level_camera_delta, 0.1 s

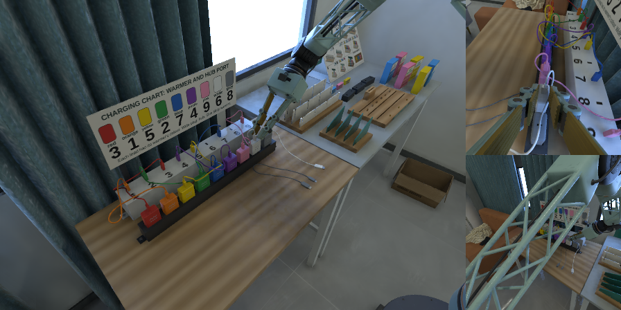R 88 614 821, -53 68 -51, -69 1 72, 24. Camera 744, -1 66 75, 100 2 0

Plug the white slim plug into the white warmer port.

R504496503500500500500
